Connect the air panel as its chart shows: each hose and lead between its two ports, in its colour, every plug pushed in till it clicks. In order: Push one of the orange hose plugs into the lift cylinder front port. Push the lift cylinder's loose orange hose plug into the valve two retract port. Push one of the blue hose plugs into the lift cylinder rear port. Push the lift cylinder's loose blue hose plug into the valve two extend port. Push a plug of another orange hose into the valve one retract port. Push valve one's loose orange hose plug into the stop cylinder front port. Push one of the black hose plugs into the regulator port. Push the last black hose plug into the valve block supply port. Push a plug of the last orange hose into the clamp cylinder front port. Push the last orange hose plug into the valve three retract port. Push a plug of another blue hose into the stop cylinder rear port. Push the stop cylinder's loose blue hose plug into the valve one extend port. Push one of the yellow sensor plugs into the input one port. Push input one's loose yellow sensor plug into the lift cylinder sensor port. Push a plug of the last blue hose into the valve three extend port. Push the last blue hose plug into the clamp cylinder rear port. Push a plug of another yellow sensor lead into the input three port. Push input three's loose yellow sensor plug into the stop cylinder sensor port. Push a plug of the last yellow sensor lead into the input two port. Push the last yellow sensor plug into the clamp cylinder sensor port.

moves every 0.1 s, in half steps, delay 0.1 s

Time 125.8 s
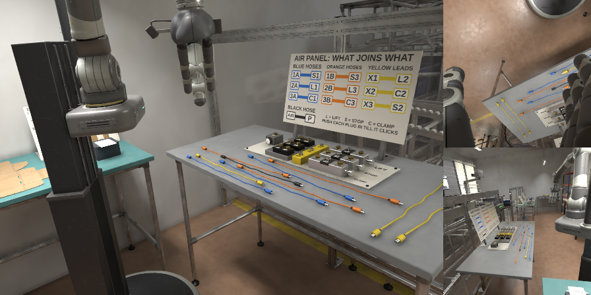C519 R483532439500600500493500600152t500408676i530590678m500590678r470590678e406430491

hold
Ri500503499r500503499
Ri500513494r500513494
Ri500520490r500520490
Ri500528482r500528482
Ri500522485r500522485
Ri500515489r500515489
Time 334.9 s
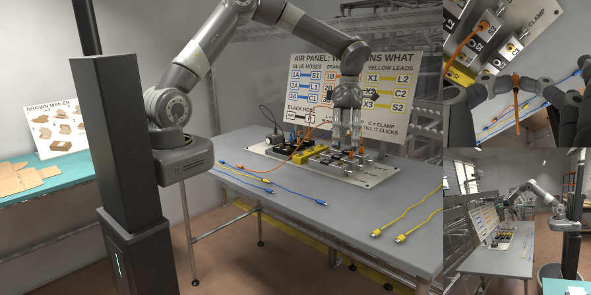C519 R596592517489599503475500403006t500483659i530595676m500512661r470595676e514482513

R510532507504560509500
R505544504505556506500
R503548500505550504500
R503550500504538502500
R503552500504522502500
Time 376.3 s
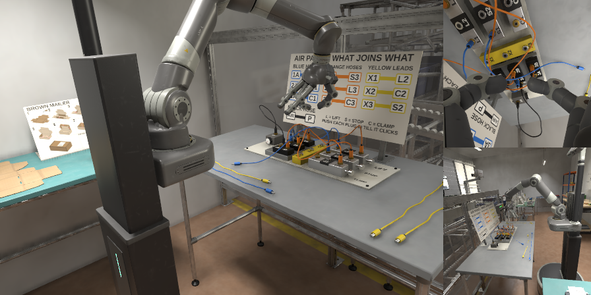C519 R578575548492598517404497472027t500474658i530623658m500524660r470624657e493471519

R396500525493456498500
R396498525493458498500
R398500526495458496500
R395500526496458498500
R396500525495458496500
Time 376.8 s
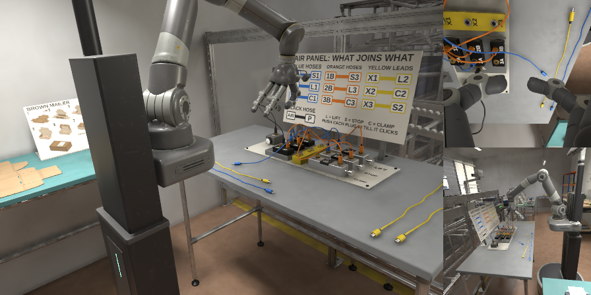C519 R550575555491599508423498436027t500474658i530623658m500524660r470624657e476462513

R398500526495458496500
R398500526496458495500
R401504524496458495500
R407512522496458495500
R426532518498458494500
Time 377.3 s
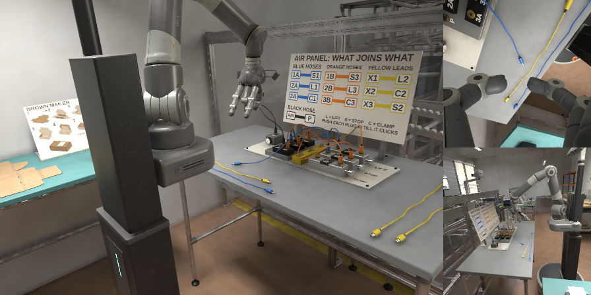C519 R521575562494600501455498411027t500474658i530623658m500524660r470624657e463456503

R448556514499458496500
R470580507499462496500
R485596504499468496500
R491604502500480497500
R493604500502490499500e499536578
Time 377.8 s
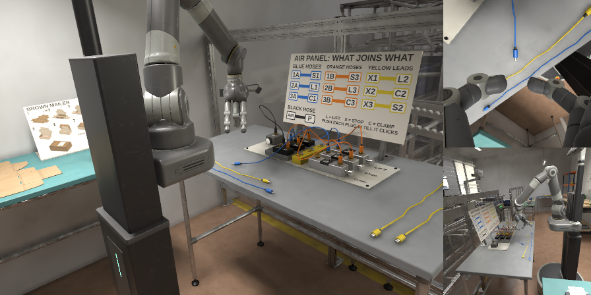C519 R508593565499600498491497400027t500474658i530623658m500524660r470624657e461458510

R497596500e494542579
R498586501e503540565
R497564500
R499538498
R499516498
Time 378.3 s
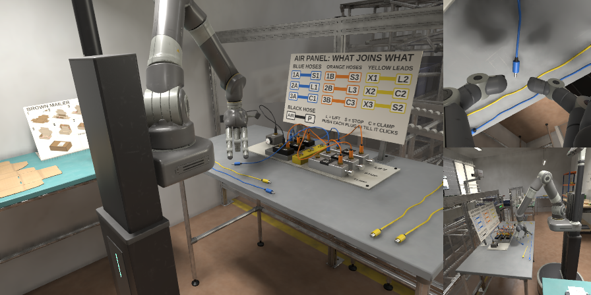C519 R507617566500600497496497400027t500474658i530623658m500524660r470624657e462469528

R500504500
hold
hold
R502520499t500498500m500501500
R502540499
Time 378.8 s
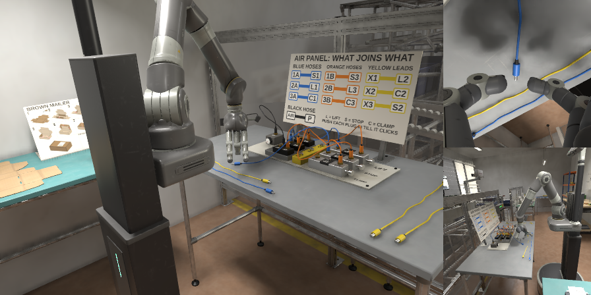C519 R507620566500600498495498400027t500474658i530623658m500524660r470624657e463470530

R500554500
R500556500
R500542500
R500526500
hold
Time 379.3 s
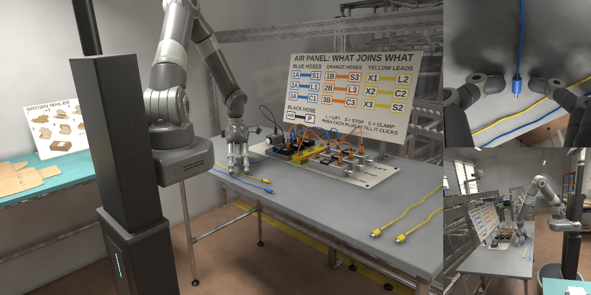C519 R507633566500600498495498400030t500472658i530623658m500525660r470624657e468477538

R500502500
hold
Rt500505500i500501498m500496500
Rm500495500
hold
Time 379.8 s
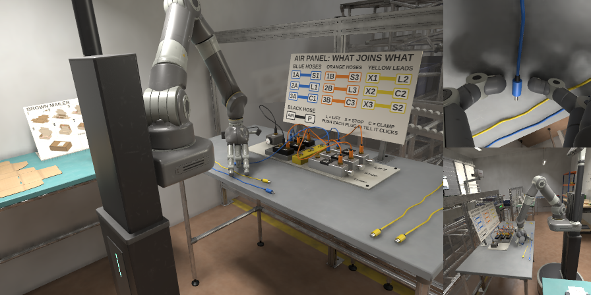C519 R507634566500600498495498400026t500474657i530622659m500524660r470624657e468478539

Rt500504500m500495500
Rm500495500
Rm500495500
Rt500503500m500495500
Rt500504500m500495500
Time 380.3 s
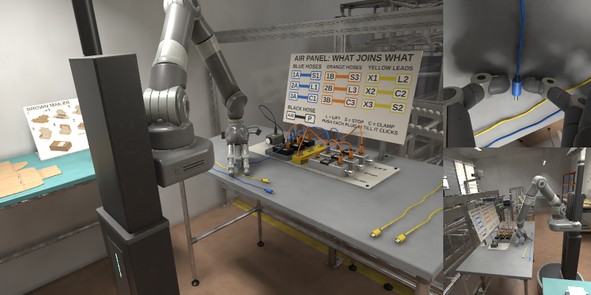C519 R507634566500600498495498400015t500478658i530621661m500516660r470624657e468478539

Rm500495500
Rt500504500m500501500
Rt500503498i500504497m500494497r500499501
Rt500510494i500501499m500483490r500497503
Rt500516490i500497503m500473482r500494505
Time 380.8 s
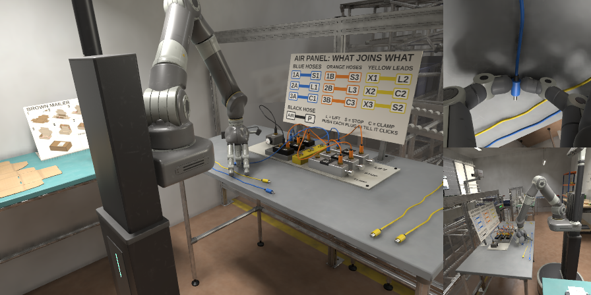C519 R507634566500600498495498400008t500482658i530621660m500513660r470624657e468478539

Rt500518489i500492506m500472480r500492506
Rr500492506
Rt500518489i500492506m500473481r500492506
Ri500492506r500492506
Ri500492506m500472481
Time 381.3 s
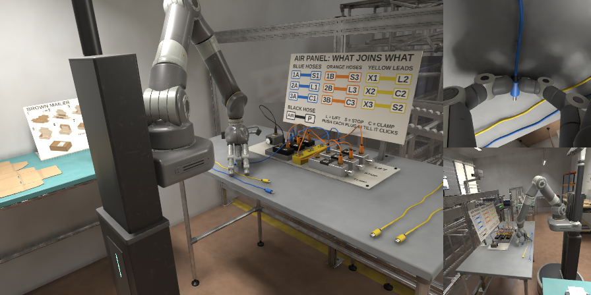C519 R507634565500600497495497400005t500483657i530617664m500511659r470618662e468478539

hold
R500500503t500518489i500492505r500492505
R501486502502502499500
R501468502502506499500i500492505r500492505
R503456500500522497500t500519489i500492505r500493505
R507452500499538496500i500492505r500494504
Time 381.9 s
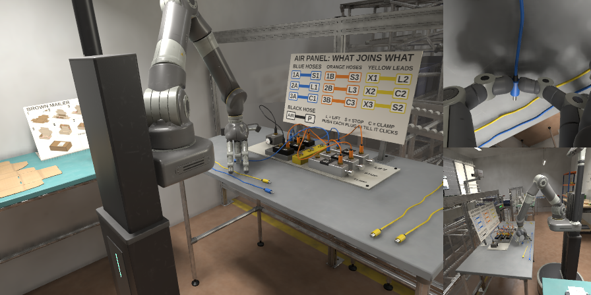C519 R507629565501600497491497400004t500483657i530607670m500510659r470610667e466476537

R511456502500550493500i500492504r500494504
R514464502498558491500m500472479r500493504
R515468504496560491500i500496502r500493504
R515470504494560492500i500496502r500493504
R515470504494562492500r500494503
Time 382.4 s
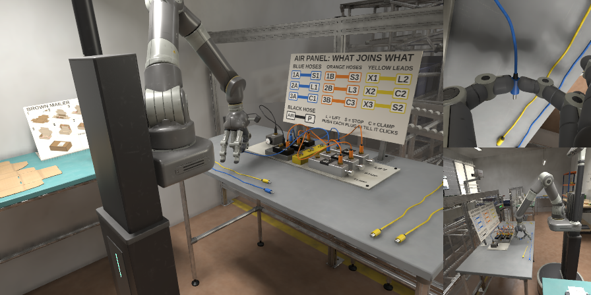C519 R510618566505600494443498418004t500483658i530598675m500511660r470601673e455473535

R517470502494562492500r500495503
R519472506494560495500
R524480505492560496500
R529490506492562496500
R534500505490562497500
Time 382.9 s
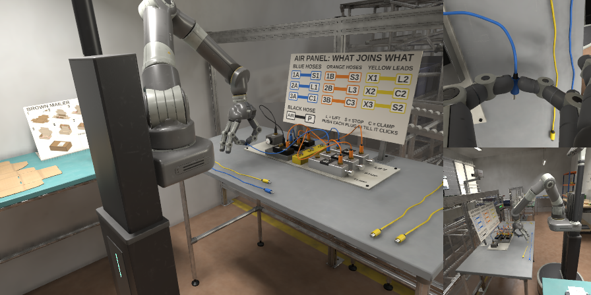C519 R516611567504599484407498465005t500483658i530595676m500511660r470595676e448477539

R536504505490562497500
R539504506492562499500
R538504504490560500500
R538506504491560502500
R536506505491562502500
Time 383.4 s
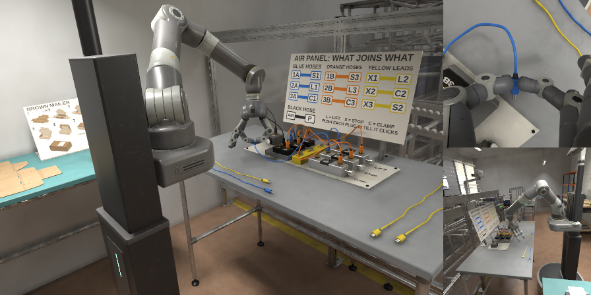C519 R526611568494597476403499523005t500483659i530595676m500511661r470595677e454489550

R538504504492562503500
R540504503494560505500
R537508503494558505500
R531520504495546504500
R524534505498532504500
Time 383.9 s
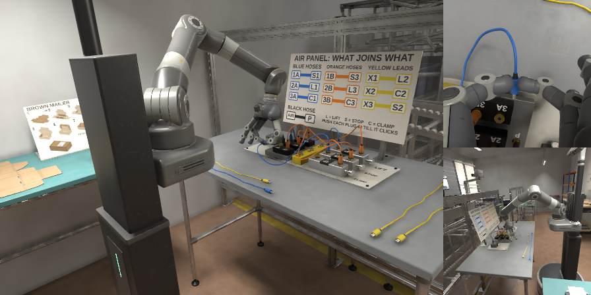C519 R535613569477595477431500572005t500483659i530595676m500511661r470595677e470498555

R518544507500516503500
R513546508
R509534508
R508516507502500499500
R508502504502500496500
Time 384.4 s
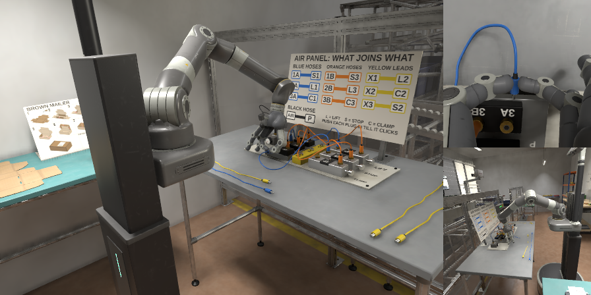C519 R539624571473594479439500579005t500483659i530595676m500511661r470595677e479507557

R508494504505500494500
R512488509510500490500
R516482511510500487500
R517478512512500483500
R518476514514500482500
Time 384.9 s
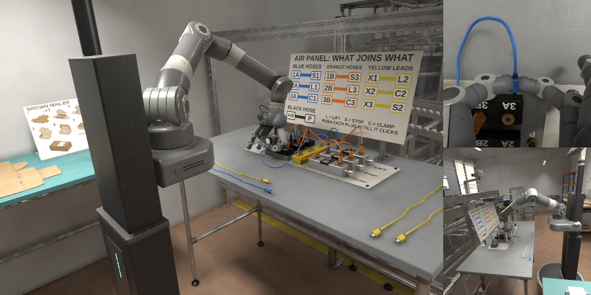C519 R541622572480597485439500579005t500482659i530595676m500511661r470595677e476504557

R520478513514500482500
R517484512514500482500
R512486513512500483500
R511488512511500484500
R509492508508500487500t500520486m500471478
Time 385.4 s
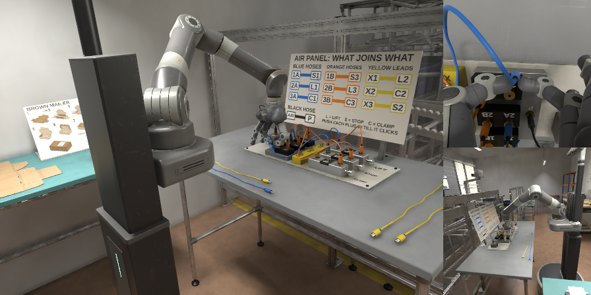C519 R545617576495600497439500579005t500482659i530595676m500511661r470595677e468497555

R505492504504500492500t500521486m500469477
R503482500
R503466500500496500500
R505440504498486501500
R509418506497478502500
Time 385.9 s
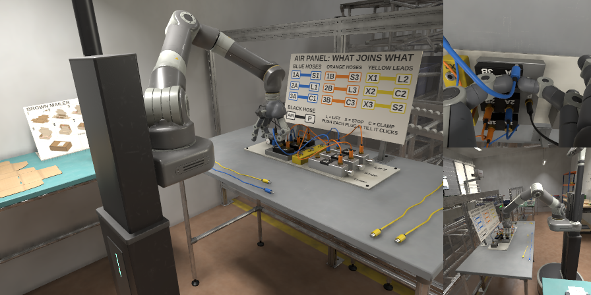C519 R547611577500600500437500578005t500482660i530595676m500511661r470595677e465494553

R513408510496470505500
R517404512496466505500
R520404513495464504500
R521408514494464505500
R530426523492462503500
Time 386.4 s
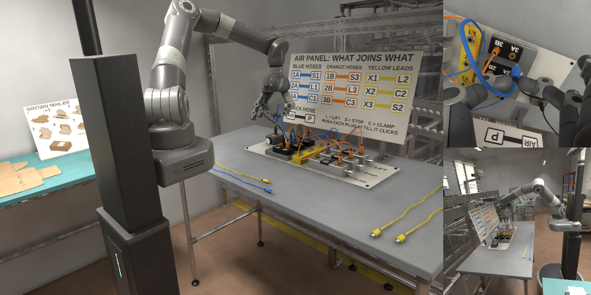C519 R551585580498600496416500555005t500482660i530595676m500511661r470595677e466485546

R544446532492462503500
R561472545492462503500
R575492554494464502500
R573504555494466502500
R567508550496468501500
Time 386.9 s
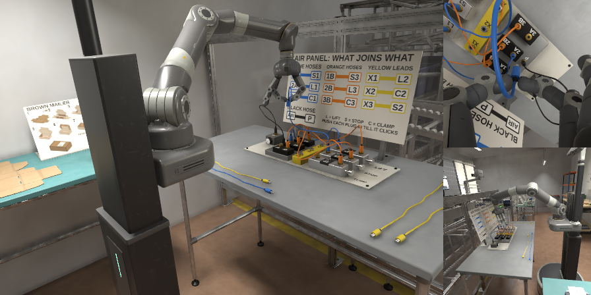C519 R566574591498599488402501522005t500482660i530595676m500511661r470595677e482492547

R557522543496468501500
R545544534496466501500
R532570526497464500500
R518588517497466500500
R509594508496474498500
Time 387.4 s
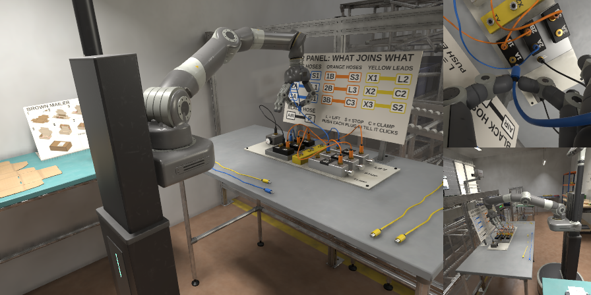C519 R579585600502598483401500489005t500482660i530595676m500511661r470595677e500511551

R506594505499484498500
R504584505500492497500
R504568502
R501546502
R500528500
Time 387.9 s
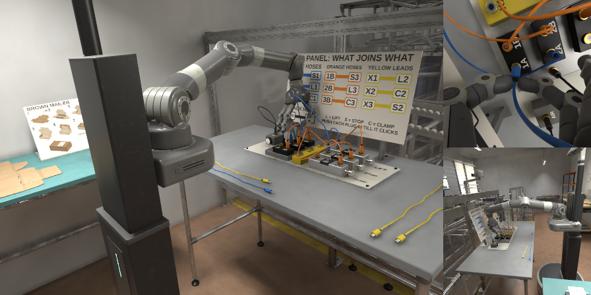C519 R580607601505598481402500479005t500482660i530595676m500511661r470595677e500522555

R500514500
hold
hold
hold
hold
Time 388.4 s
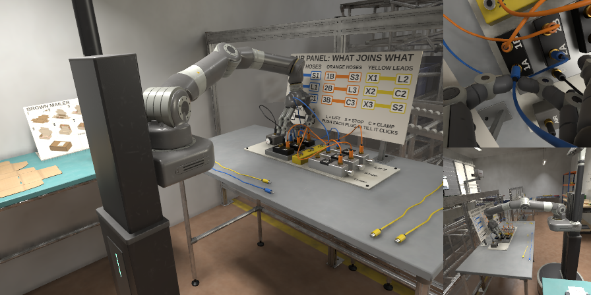C519 R581610601505598481402501479005t500482660i530595676m500511661r470595677e500524556

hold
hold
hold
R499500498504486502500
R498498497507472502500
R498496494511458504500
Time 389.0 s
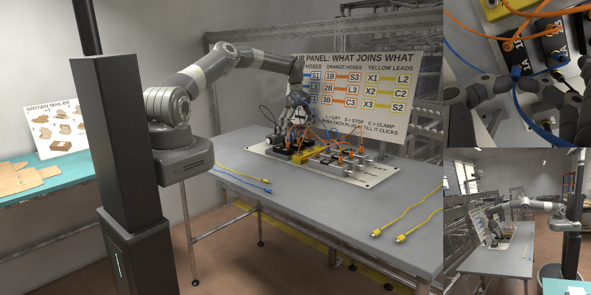C519 R580610601505599484404500471005t500482660i530595676m500511661r470595677e499523556

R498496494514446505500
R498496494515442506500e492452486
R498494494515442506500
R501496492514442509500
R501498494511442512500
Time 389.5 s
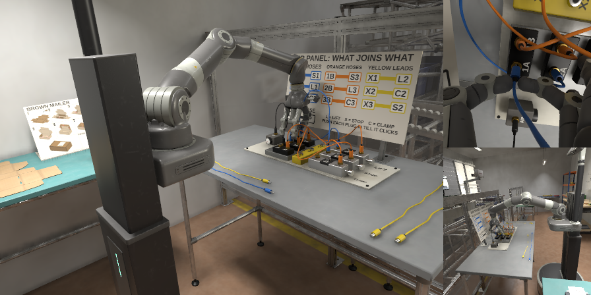C519 R580609600504600499431502428005t500482660i530595676m500511661r470594677e496511553

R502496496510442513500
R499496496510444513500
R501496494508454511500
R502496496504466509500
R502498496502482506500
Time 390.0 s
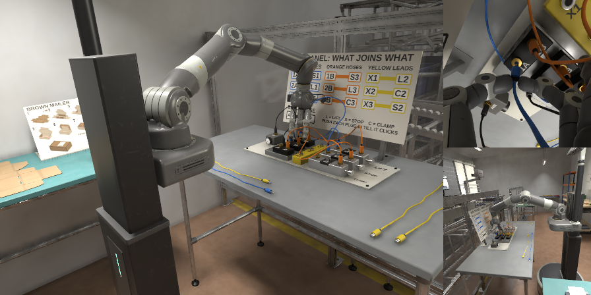C519 R580609599492599507473504404005t500482660i530595676m500511661r470594677e503509547

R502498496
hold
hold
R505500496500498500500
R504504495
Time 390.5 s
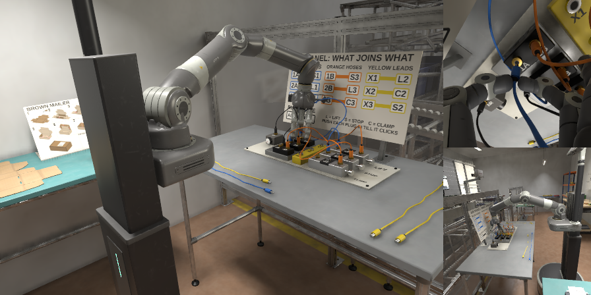C519 R580609599490599507478505403005t500482660i530595676m500511661r470593677e505510547

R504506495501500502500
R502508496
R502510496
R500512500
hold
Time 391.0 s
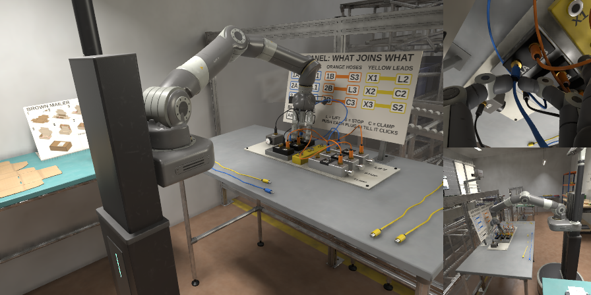C519 R580611599490599508479506403005t500482660i530595676m500511661r470594677e506510546

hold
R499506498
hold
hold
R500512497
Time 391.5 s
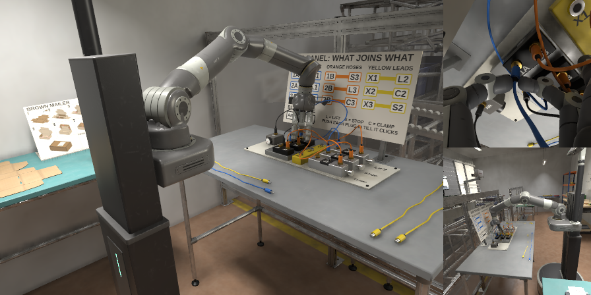C519 R580611599490599508479506402005t500482659i530595676m500511661r470594677e506511547

R499518498
R499522498
R499524498
R499526498
R499528498
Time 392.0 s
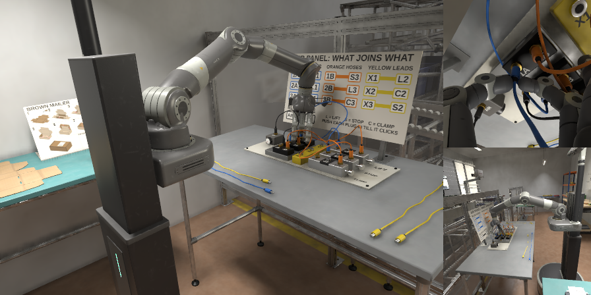C519 R580613599490599508479506402005t500482659i530595676m500511661r470594677e506512547

R499522498
R499520498
R499512498
R499506498
R499504498
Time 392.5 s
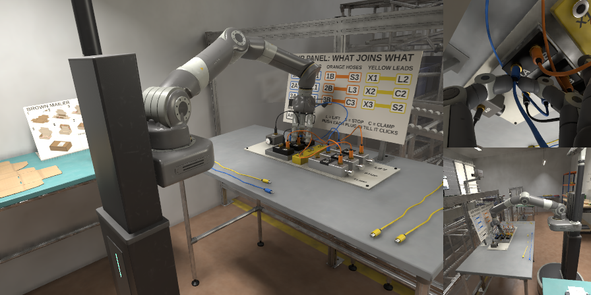C519 R580613599490599508479506402005t500482659i530595676m500511661r470594677e506512547

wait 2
R499502498t500520487i500502499m500472480r500503498
Rt500510493i500514492m500486489r500515492
R499500498t500499498i500522487m500503497r500521488
Rt500495499m500509499r500521487
Rt500495499i500517488m500511499r500516488
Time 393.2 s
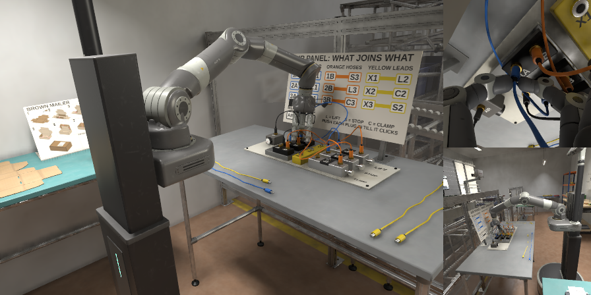C519 R580613599490599508479505402006t500482659i530611668m500512659r470611668e507512547

Rt500495499i500512490m500511501r500515488
Rt500498500m500507501r500512489
Ri500503497r500509491
Ri500503497
Rr500503498
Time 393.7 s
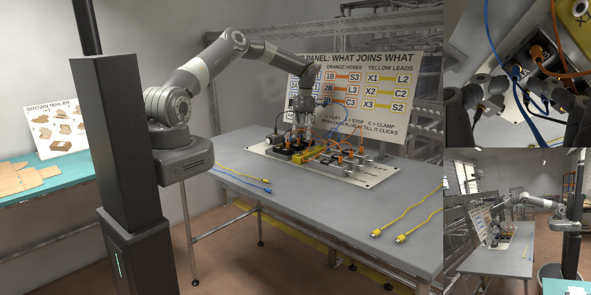C519 R580613599490599507478505402023t500477658i530622659m500523660r470628653e506512547

Rm500500501r500501499
Rr500501500
Rm500499500r500500501
R498496501t500497500m500503500r500499502
R495490506r500497503
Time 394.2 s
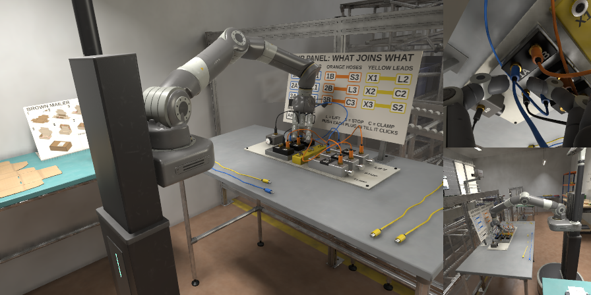C519 R580613599490599507478505402022t500477658i530622659m500523661r470629653e506512547

R488480514t500497500m500503500r500497503
R482470526r500498502
R478466534502502499500m500499500r500498502
R474466539503506498500
R471464539508512494500
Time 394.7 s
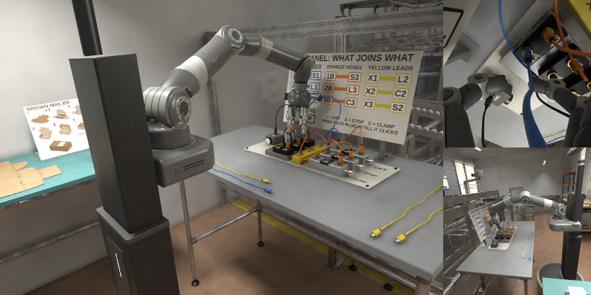C519 R576607605490599508477506403028t500474658i530622659m500525661r470625656e504510548

R465462533516522491500
R466460525522530486500
R482454519528536477500
R497456512527538472500
R503464508520532477500
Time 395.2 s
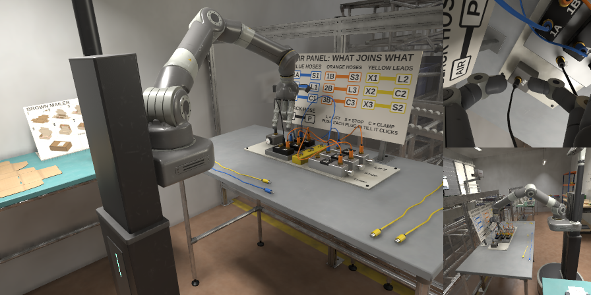C519 R569595614510596528456529415027t500474658i530623659m500525661r470624657e487494547

R504476505514522485500r500500499
R504490502506510491500
hold
hold
Rr500502499
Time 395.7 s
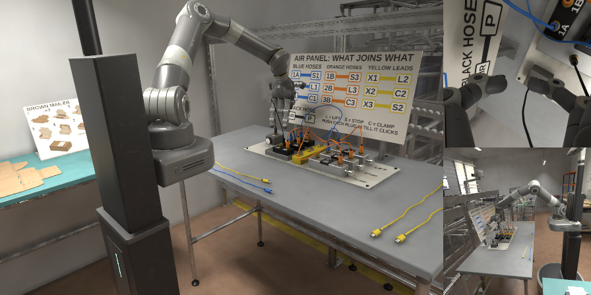C519 R570591615524591534448541425027t500474658i530623659m500525661r470624657e476488546

R500496500r500501499
R501492502502500499500
R504484505504500499500
R508476507506500498500
R512470509505500496500r500501500
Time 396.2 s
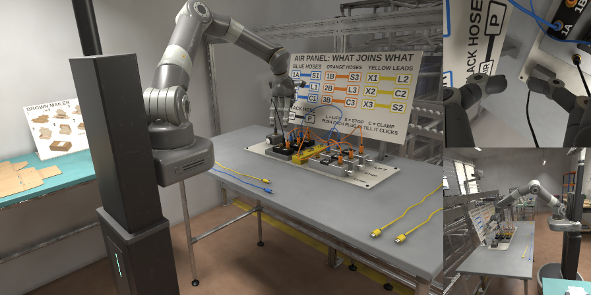C519 R571589616524590536449543426027t500474658i530623659m500525661r470624657e476487545

R512468509505500496500
R510468510505500496500
R510468507506500495500
R509472508508500497500
R508480507
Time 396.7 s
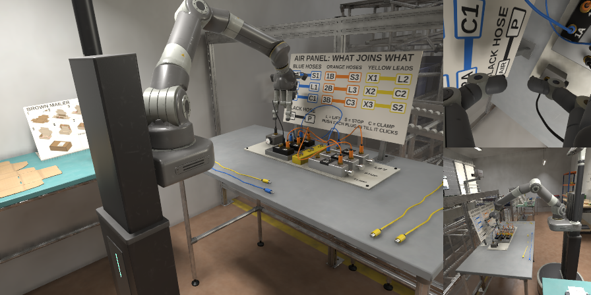C519 R574580618528587541451549428027t500474658i530623659m500525661r470625656e476484543

R506488505502500499500
hold
R500498500
hold
hold
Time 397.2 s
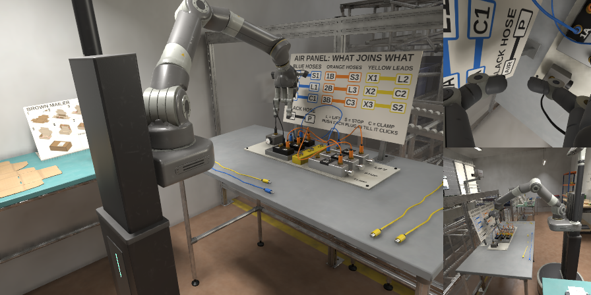C519 R575578619529586542451551429027t500474658i530623659m500525661r470625656e476483542

hold
R500492500
R501480502498500501500
R501464502495500504500
R501454502492500506500
R497452500484502512500
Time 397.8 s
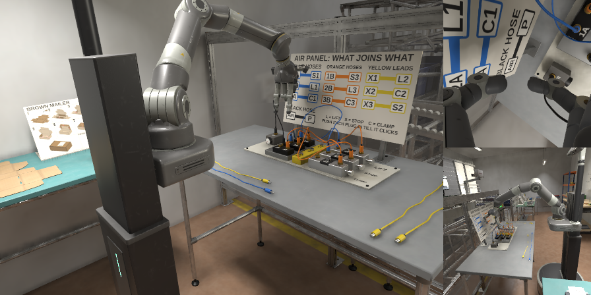C519 R575572619527588540450548428027t500474658i530623659m500525661r470625657e476483542

R490458497475504516500
R474472492472506519500
R455486486472506519500
R431498484479506516500
R414508485487506510500
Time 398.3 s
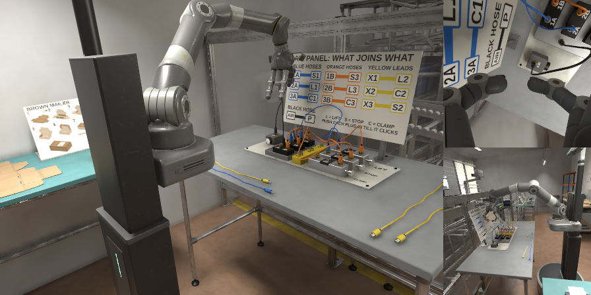C519 R567564617514597518441523423027t500474658i530623659m500525661r470625657e480487545

R401512484492508506500
R398514484494508505500
R398516484494506505500
R398516484495506504500
R398514484496508505500
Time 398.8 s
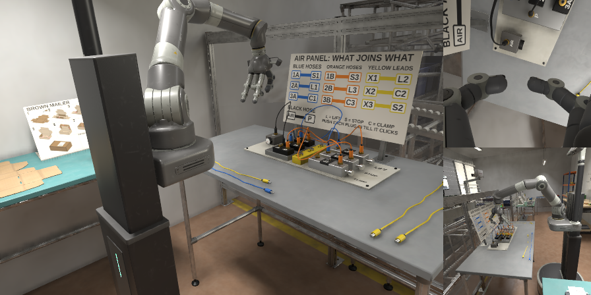C519 R540568613511599512435516426027t500474658i530623659m500525661r470625657e462479541

R398514484495508506500
R401514484494506505500
R401516484494506505500
R399518485494506505500
R404520485495506504500e461484471
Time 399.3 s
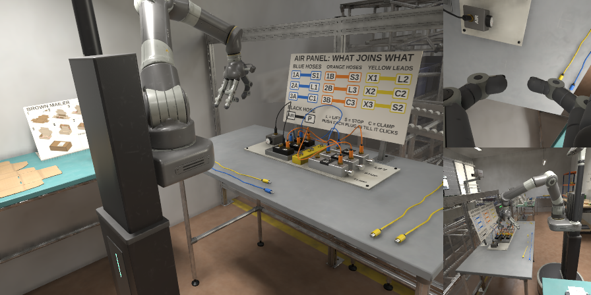C519 R512572608507599508430511430027t500474658i530623659m500525661r470625657e446473534

R409532485495508504500
R420546487495508506500
R431566491495506506500
R441578491496506505500
R443584490496506505500
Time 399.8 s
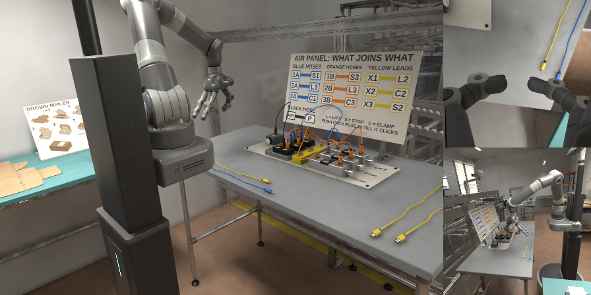C519 R489586605504600503425505435027t500474658i530623659m500525661r470625657e436472530

R443586490496506505500
R444586492498506504500
R446584491498506504500
R450578490498506504500
R455570493498506504500
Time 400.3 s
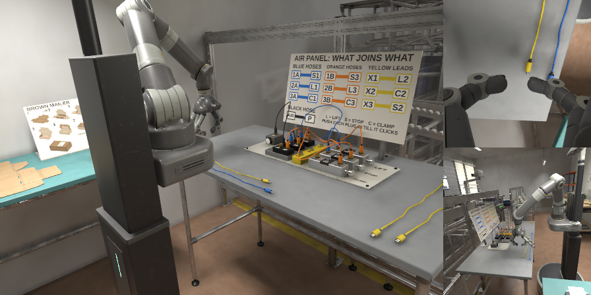C519 R474609603500600500420500439027t500474658i530623659m500525661r470625657e429480537

R466550495
R479530496
R490514497
hold
hold
